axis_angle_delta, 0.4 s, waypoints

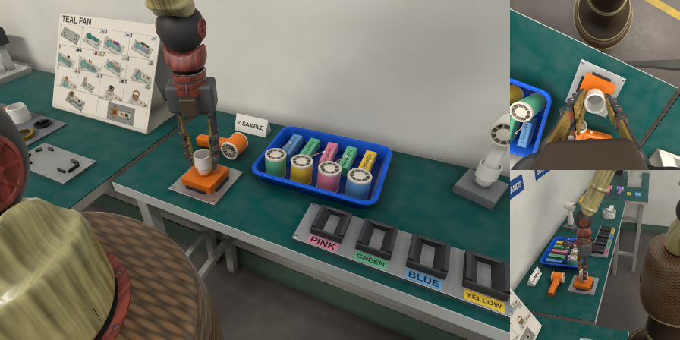R 469 110 75, 1 1 -100, -42 91 0, 39. Camera -23 -287 515, 69 37 -62, 44 -89 -4

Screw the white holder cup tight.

position: 0.0 0.0 -0.1; rotation: -0.04 0.03 1.00 2.9; gripper: 5.0
